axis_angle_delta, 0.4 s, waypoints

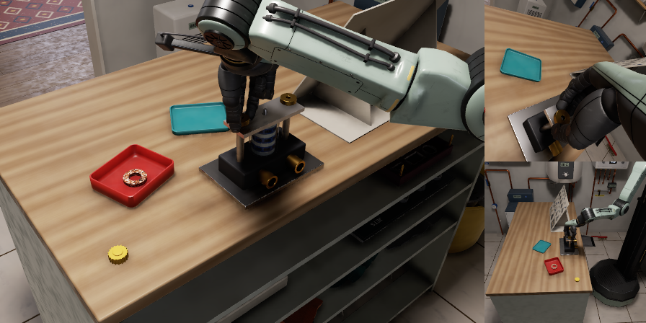R 632 83 147, 0 0 -100, 32 -95 0, 24, tips 21 33 148, 31 76 149, 9 77 150, -13 52 67. Camera 207 685 628, 45 -64 -62, -81 -58 2

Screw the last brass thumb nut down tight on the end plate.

position: -0.1 0.0 0.0; rotation: 0.00 0.01 1.00 37.1; gripper: 2.8; thumb: -0.1 -0.1 0.0; index: 0.0 0.2 0.0; middle: 0.0 0.4 0.0; ring: 0.0 0.0 0.0
